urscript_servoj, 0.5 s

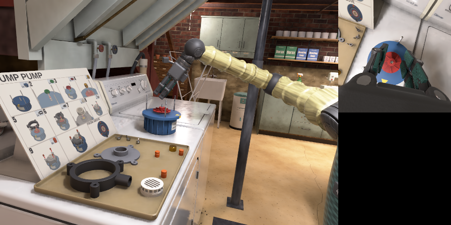R joints 141 86 58 117 81 79 37, 664 -547 179, 55 -7 -84, -12 -99 0, 43. Torso joints 561. Camera 539 472 342, 8 -97 -24, -99 -10 7
servoj([2.4547, 1.5058, 1.0203, 2.0409, 1.4134, 1.3797, 0.6522])
rq_move(156)
set_torso([0.561])

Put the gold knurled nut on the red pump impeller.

servoj([2.4128, 1.3427, 1.0836, 2.0773, 1.6479, 1.5598, 0.8960])
rq_move(165)
